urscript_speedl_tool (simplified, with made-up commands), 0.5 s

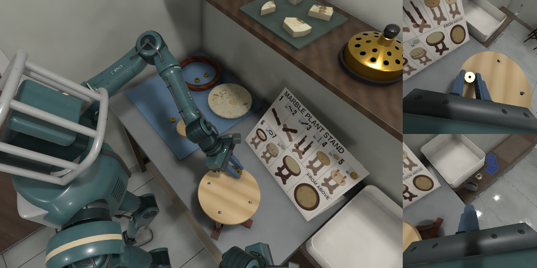R 194 812 110, 57 82 5, 14 -4 -99, 0. L 114 836 414, 61 75 -25, -38 -1 -93, 22. Base. Camera 1073, -1 83 56, 100 1 0

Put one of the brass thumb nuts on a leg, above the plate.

right: speedl(in_tool([0.000, 0.000, 0.000, 0.00, 0.00, 0.00]), a=5)
right: rq_move(255)
left: speedl(in_tool([-0.005, 0.000, 0.005, 0.00, 0.00, 0.00]), a=5)
left: rq_move(255)
set_base([0.000, 0.000, 0.000])
